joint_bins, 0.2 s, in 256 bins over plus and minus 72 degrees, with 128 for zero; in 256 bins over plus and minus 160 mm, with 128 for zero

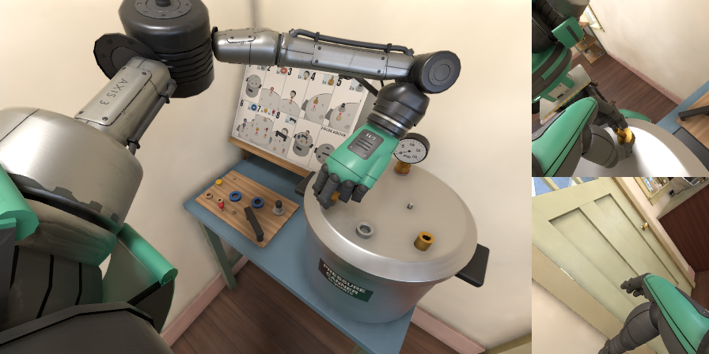R joints -35 0 41 140 31 -20 78, 365 -452 282, 96 22 -17, 23 -97 6, 96, tips 15 -12 123, 21 106 124, 4 106 125, -13 107 122, -28 104 102. L joints 113 30 -110 91 126 -110 -131, 410 153 285, 3 14 -99, 98 -21 0, 21, tips 16 -28 124, 24 -65 125, 6 -63 125, -10 -43 56, -22 -42 51. Torso joints 249. Base. Head 38 38. Camera 120 53 607, 55 48 -68, 61 -79 -7

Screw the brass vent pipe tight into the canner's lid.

128 128 128 128 128 128 128 255 128 128 128 128 128 128 128 128 128 128 128 128 128 128 128 130 127 125 128 130 129 127 19 127 139 131 129 122 129 128 124 129 128 128 128 128 128 128 127 128 128 128 128 128
